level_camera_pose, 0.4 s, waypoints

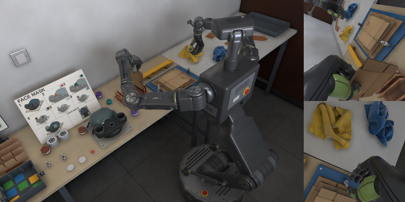R 223 957 1517, -53 79 -31, 68 62 40, 16, tips 15 31 125, 21 62 126, 4 62 125, -12 63 122, -28 65 109. L -176 924 1280, -26 92 29, -79 -4 -61, 3, tips 16 -37 124, 21 -56 125, 4 -54 125, -13 -53 121, -28 -52 110. Base. Camera 1128, -5 69 73, 100 7 0
R556739629447579469568562540016t500500500i500500500m500500500r500500500l500500500 L456731570474592529421496439003t500500500i500500500m500500500r500500500l500500500 B500500500

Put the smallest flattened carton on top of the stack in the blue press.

L483731575461582542409471471000t500481493i499511495m500506497r500501499
